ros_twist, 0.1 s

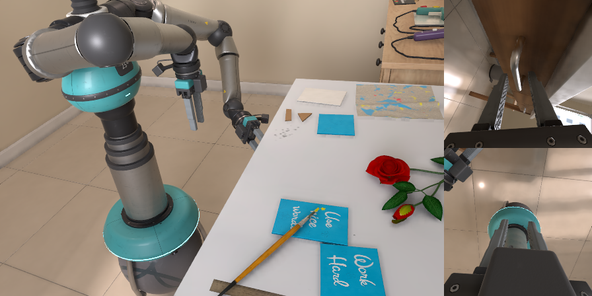R 281 -5 185, 0 1 -100, 0 -100 -1, 32. L 456 72 47, 71 -65 -27, 35 0 94, 32. Camera 714 -717 642, -38 74 -55, 92 39 -12

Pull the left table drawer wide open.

right_twist: {linear: {x: 0.000, y: 0.000, z: 0.000}, angular: {x: 0.00, y: 0.00, z: 0.00}}
right_gripper: {position: 0.032}
left_twist: {linear: {x: 0.000, y: 0.000, z: 0.000}, angular: {x: 0.00, y: 0.00, z: 0.00}}
left_gripper: {position: 0.032}
